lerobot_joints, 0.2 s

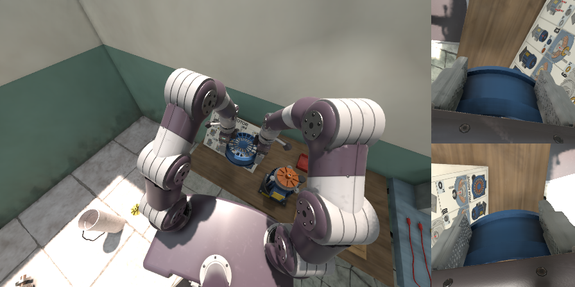R joints -16 20 18 105 -1 38 -68, 415 -89 307, -1 -1 -100, -99 10 1, 81. L joints -16 25 12 106 0 37 -79, 431 82 306, 1 0 -100, 100 -8 1, 81. Torso joints 849. Base. Camera 12 17 914, 55 16 -82, 27 -96 0
{"right_j1.pos": -16.3, "right_j2.pos": 19.8, "right_j3.pos": 18.4, "right_j4.pos": 104.6, "right_j5.pos": -0.6, "right_j6.pos": 37.9, "right_j7.pos": -67.5, "right_grip.pos": 86, "left_j1.pos": -15.8, "left_j2.pos": 24.8, "left_j3.pos": 11.6, "left_j4.pos": 106.0, "left_j5.pos": 0.2, "left_j6.pos": 36.8, "left_j7.pos": -79.1, "left_grip.pos": 86, "t1.pos": 849.2, "forward.pos": 0.0, "left.pos": 0.0, "turn_left.pos": 0.0}

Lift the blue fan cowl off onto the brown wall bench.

{"right_j1.pos": -23.2, "right_j2.pos": 25.1, "right_j3.pos": 18.2, "right_j4.pos": 99.3, "right_j5.pos": -0.3, "right_j6.pos": 37.2, "right_j7.pos": -61.1, "right_grip.pos": 85, "left_j1.pos": -9.5, "left_j2.pos": 26.2, "left_j3.pos": 13.0, "left_j4.pos": 106.1, "left_j5.pos": 0.4, "left_j6.pos": 34.3, "left_j7.pos": -85.9, "left_grip.pos": 85, "t1.pos": 849.2, "forward.pos": 0.0, "left.pos": 0.0, "turn_left.pos": 0.0}
